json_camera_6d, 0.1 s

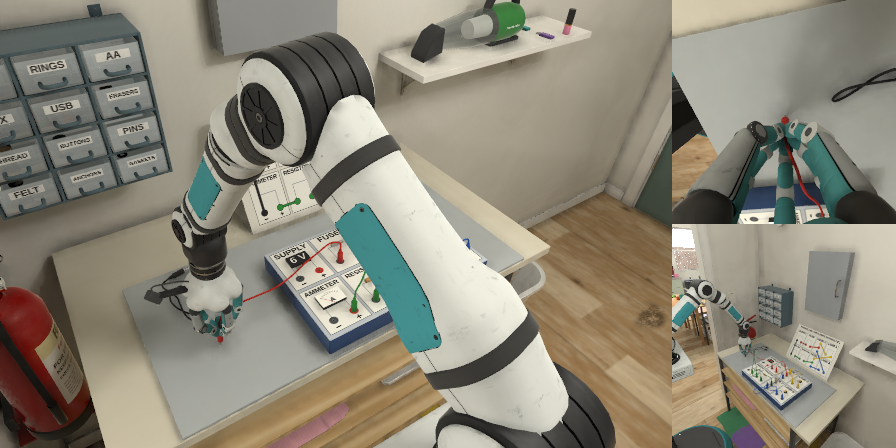R -224 196 939, -3 79 61, 52 -51 69, 3, tips 0 -7 146, 9 -1 147, 6 9 148, -4 10 148, -9 0 147. Base. Camera 811, 1 -77 -63
{"arm": {"position": [-0.224, 0.196, 0.939], "rotation": [-0.857, -0.333, 0.394, 0.515, -0.509, 0.689], "gripper": 0.003, "thumb": [0.000, -0.007, 0.146], "index": [0.009, -0.001, 0.147], "middle": [0.006, 0.009, 0.148], "ring": [-0.004, 0.010, 0.148], "little": [-0.009, 0.000, 0.147]}, "base": [0.000, 0.000, 0.000]}

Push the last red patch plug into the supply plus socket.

{"arm": {"position": [-0.224, 0.199, 0.940], "rotation": [-0.857, -0.332, 0.395, 0.515, -0.509, 0.689], "gripper": 0.000, "thumb": [0.000, 0.001, 0.142], "index": [0.000, -0.004, 0.142], "middle": [0.005, -0.001, 0.143], "ring": [0.007, 0.001, 0.141], "little": [0.005, 0.002, 0.138]}, "base": [0.000, 0.000, 0.000]}
